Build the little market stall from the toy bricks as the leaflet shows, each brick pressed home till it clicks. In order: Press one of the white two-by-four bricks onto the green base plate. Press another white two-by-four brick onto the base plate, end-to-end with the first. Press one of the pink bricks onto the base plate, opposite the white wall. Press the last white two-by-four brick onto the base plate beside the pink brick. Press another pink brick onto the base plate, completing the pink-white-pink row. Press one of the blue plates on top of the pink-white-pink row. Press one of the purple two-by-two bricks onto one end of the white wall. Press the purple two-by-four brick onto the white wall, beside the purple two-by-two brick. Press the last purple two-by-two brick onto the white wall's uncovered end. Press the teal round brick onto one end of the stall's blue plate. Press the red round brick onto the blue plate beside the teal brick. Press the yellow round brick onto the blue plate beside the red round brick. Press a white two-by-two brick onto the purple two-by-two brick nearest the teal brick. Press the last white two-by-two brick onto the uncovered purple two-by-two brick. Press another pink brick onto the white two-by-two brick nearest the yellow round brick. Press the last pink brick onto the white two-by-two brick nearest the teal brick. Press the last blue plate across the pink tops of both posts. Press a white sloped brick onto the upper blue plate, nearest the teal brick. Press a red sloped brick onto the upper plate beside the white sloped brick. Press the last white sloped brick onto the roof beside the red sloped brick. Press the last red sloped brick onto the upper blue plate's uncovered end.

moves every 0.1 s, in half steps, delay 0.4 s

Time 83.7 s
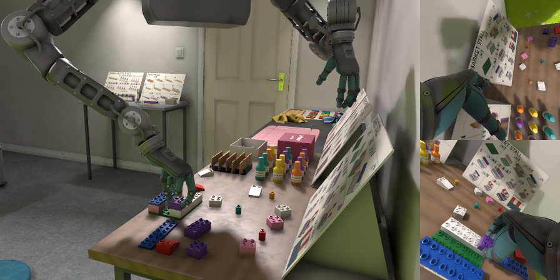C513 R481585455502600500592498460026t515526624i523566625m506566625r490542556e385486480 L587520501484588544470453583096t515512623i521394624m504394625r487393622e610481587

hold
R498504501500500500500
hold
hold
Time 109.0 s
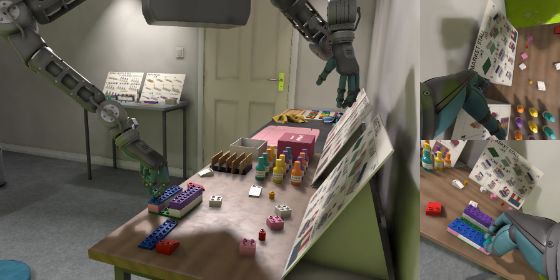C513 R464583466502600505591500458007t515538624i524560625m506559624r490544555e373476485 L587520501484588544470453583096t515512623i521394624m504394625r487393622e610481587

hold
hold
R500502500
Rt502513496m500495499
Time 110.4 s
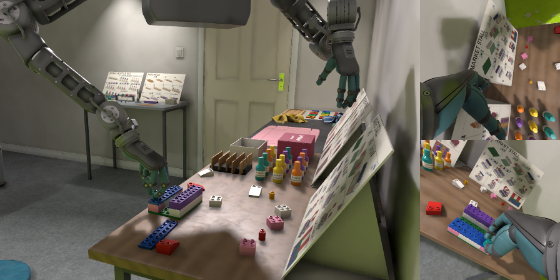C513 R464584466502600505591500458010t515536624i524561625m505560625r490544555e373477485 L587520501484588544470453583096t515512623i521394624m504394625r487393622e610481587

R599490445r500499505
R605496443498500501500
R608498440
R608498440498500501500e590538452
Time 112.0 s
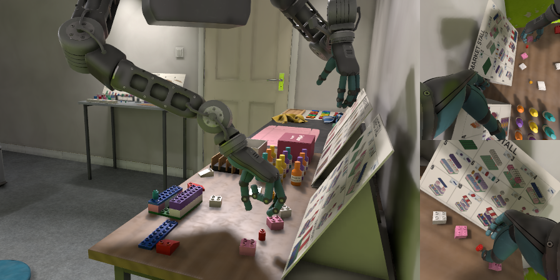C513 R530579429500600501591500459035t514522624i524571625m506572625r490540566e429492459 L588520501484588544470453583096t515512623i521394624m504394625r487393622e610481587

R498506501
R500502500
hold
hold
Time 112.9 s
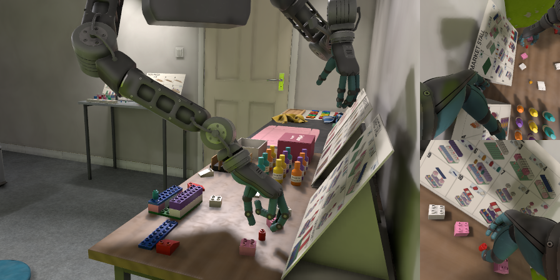C513 R531587428500600500591500459035t514522624i524571625m506572625r490540566e434494461 L587520501484588544470453583096t515512623i521394624m504394625r487393622e610481587

R500514500i500495500m500496500
R500510500t500503500i499495500m500496500
Rt500504500i499495500m500496500
Ri500495500m500496500
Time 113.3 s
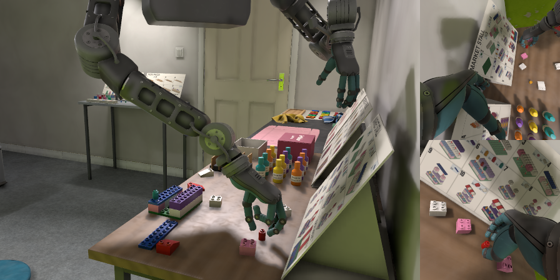C513 R530590428500600500591500459025t515527624i524566625m506567625r490540566e435495462 L587520501484588544470453583096t515512623i521394624m504394625r487393622e610481587

Rt500504500i500495500m500496500
Rt500504500i500495500m500496500
Rt500502500m500496500
Rt500499500i500500499m500496500
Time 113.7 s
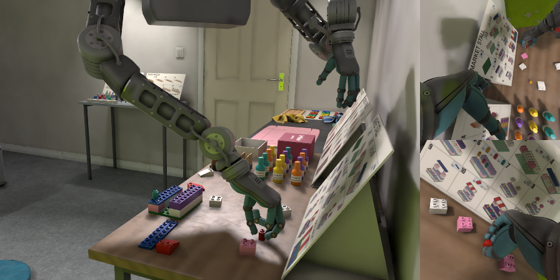C513 R530592429500600500591500459015t515531624i523559625m506562625r490540566e436495463 L587520501484588544470453583096t515512623i521394624m504394625r487393622e610481587

Rt500505499i499497499m500499500
R500500500t501511497i499495498m500498498r500501498
R500492500t501513496i499494498r500500497
R500482500t501511497m499497498r500500497
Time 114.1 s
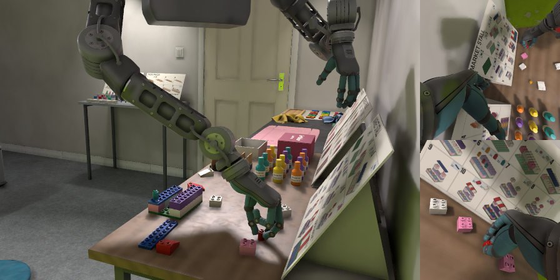C513 R530592428500600500591500459010t515532625i524556626m506559625r490540566e436495463 L587520501484588544470453583096t515512623i521394624m504394625r487393622e610481587

R500462500i499494498m499495498r500500497
R497444502r500500497
R477434516m500494498r500500497
R450436534e416484497
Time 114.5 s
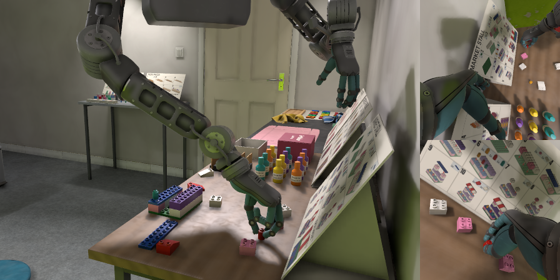C513 R530591428500600500591500459008t515534624i524555625m507559625r490540563e436495463 L587520501484588544470453583096t515512623i521394624m504394625r487393622e610481587

R422462556t502511496i498494498r500501497e400488512
R407486566500500500500t502513496m500493497e395492529
R400502574t502514496i498493498e396494539
R399502575t502513496r500501499e399486544
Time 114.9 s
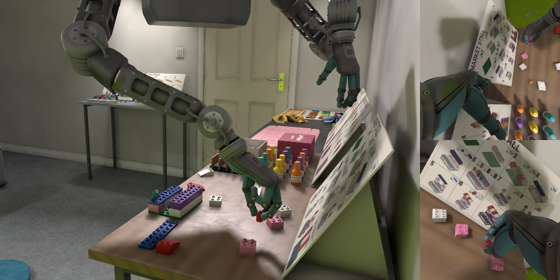C513 R527579430500600500591500458007t515535624i524554625m506558625r490540560e428493461 L588520501484588544470453583096t515512623i521394624m504394625r487393622e610481587

R399504575e403480545
R399502572i498493497r500501499
R399502572
R400502571
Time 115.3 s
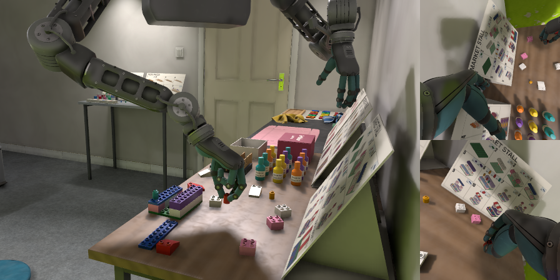C513 R508576444500600500591500458007t515535624i524554626m506558625r490541557e407491466 L587520501484588544470453583096t515512623i521394624m504394625r487393622e610481587

R406504569
R414504562
R430510550
R450516537
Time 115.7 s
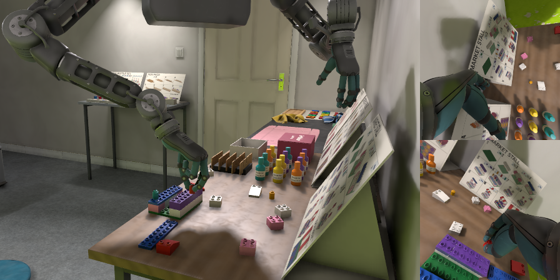C513 R487576459500600500591500458007t515535624i524554625m506558625r490543556e388486476 L587520501484588544470453583096t515512623i521394624m504394625r487393622e610481587

R473520521
R489522509
R496516501
R500510500
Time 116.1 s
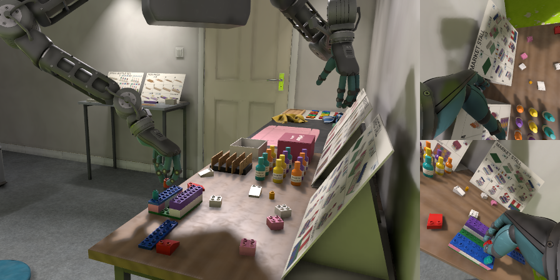C513 R471577471500600500591500459007t515535624i524554625m506558625r490543556e375478485 L587520501484588544470453583096t515512623i521394624m504394625r487393622e610481587

R500504500
R500502500
hold
hold
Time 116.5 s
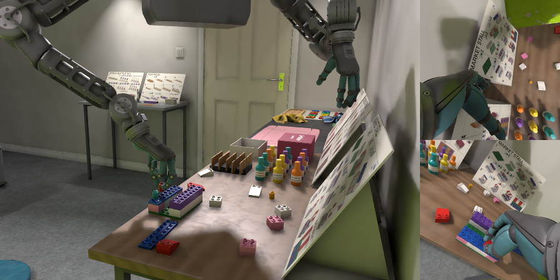C513 R468581473500600500591500459007t515535624i524554625m506558625r490543556e373479488 L587520501484588544470453583096t515512623i521394624m504394625r487393622e610481587

hold
R501502502501500494500
R500506503501500492500
R498508504502500493500
R498508501
R500506500
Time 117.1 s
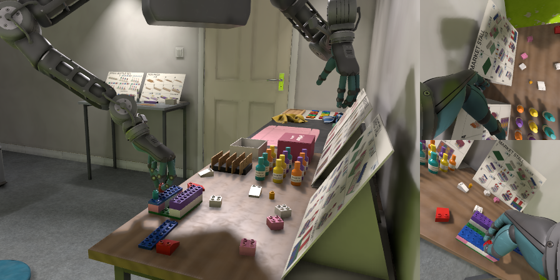C513 R468581473500600500591500459007t515535624i524554625m506558625r490543556e374479488 L587520501484588544470453583096t515512623i521394624m504394625r487393622e610481587

R500504500
hold
hold
hold
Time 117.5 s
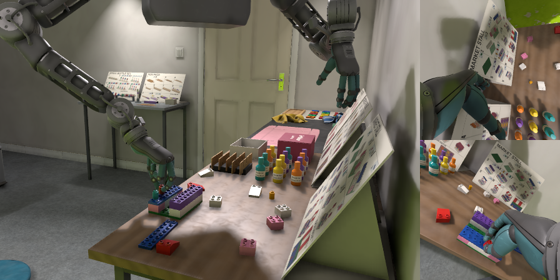C513 R468583473504600501591497459006t515535624i524554625m506558625r490543556e373479490 L587520501484588544470453583096t515512623i521394624m504394625r487393622e610481587

Rm500492497r499501500
R501502502
R502504503
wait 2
R498504501
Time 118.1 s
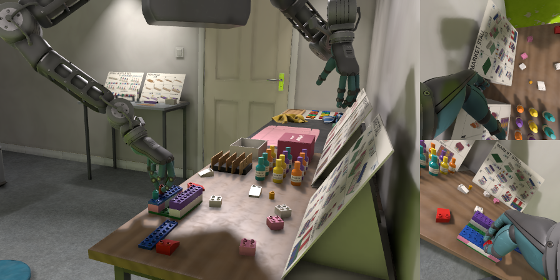C513 R468583473504600501591496459006t515535624i524554625m506558625r490543556e373479490 L587520501484588544470453583096t515512623i521394624m504394625r487393622e610481587

R498508501
R498510501
R498508501
hold
